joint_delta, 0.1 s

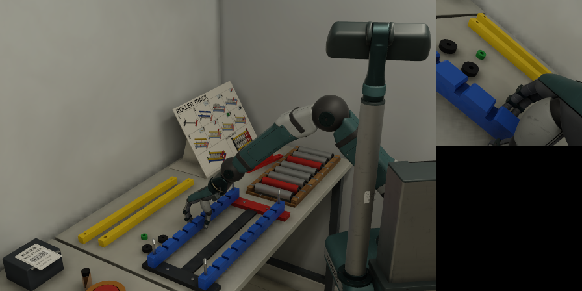R joints -63 35 99 9 10, 327 563 36, -9 6 -99, 58 82 -1, 42, tips 16 18 125, 24 75 125, 7 75 125. Torso joints 499. Base. Camera -1104 579 955, 91 -6 -41, -7 -100 -2

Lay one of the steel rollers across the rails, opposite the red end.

R500500500500500499t500501500i500499500m500499500 B500500500
